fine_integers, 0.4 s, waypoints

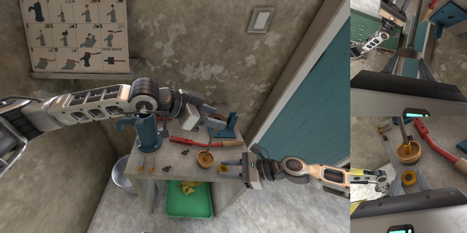R 362 -174 21, 26 76 -59, 95 -33 0, 39. L 396 -101 257, 20 -87 -44, 97 23 0, 51. Base. Head 3 41. Camera 124 4 494, 75 4 -66, 5 -100 0
36161,-17439,2069,-19629,-13973,-9981,3916,39577,-10107,25684,13299,16687,-8232,5130,0,0,0,494,7203

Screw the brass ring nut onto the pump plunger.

36166,-17438,2069,-19646,-13959,-9994,2905,39581,-10114,23263,13290,16676,-8243,4332,0,5,0,493,7182
